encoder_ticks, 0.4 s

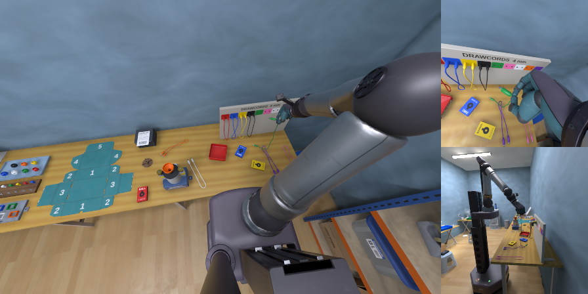R joints 55 21 23 114 25 19 -27, 478 -192 326, 0 26 -97, 91 -41 -11, 0, tips 18 38 106, 20 49 108, 7 45 62, -10 43 56, -22 42 50. Torso joints 792. Base. Camera 9 146 902, 51 -5 -86, -10 -99 0
2670,2291,2315,3342,2334,2264,1737,0,18,38,106,20,49,108,7,45,62,-10,43,56,-22,42,50,792,0,0,2048

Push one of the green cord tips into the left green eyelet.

2570,2130,2222,3246,2175,2516,1922,0,20,54,96,24,33,95,7,45,62,-10,43,55,-22,42,50,792,0,0,2048
